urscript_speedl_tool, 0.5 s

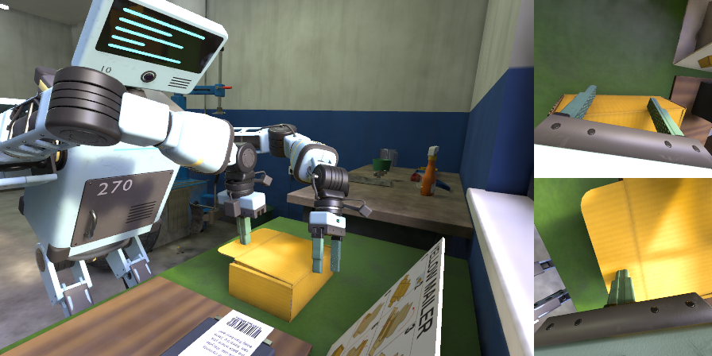R -42 278 678, 12 99 9, 83 -5 -56, 0. L 153 312 616, -3 92 -39, -58 -34 -74, 90. Base. Camera 375, 1 18 98, 100 -5 0

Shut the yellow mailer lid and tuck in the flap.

speedl(in_tool([-0.006, 0.000, 0.046, 0.00, 0.00, 0.00]), a=5) # right
rq_move(254) # right
speedl(in_tool([0.000, 0.000, 0.000, 0.00, 0.00, 0.00]), a=5) # left
rq_move(46) # left
set_base([0.000, 0.000, 0.000])
